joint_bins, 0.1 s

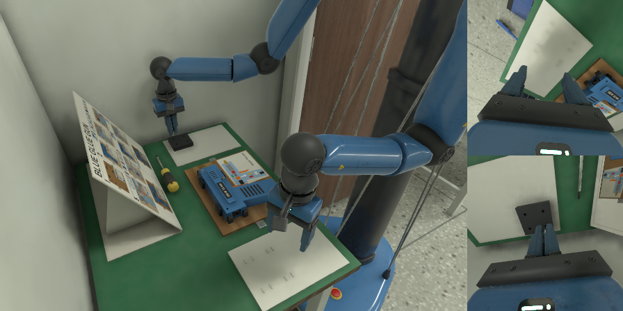R joints 18 21 71 0 -93 66, 541 -367 847, 0 0 -100, 99 11 0, 8. L joints -1 -4 112 0 -108 -149, 406 210 892, 0 0 -100, 50 -87 0, 70. Torso joints 753. Base. Camera 661 542 1432, -28 -73 -62, -93 37 -1

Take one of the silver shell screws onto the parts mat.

128 128 128 128 128 128 0 128 128 128 128 128 128 191 128 128 128 128
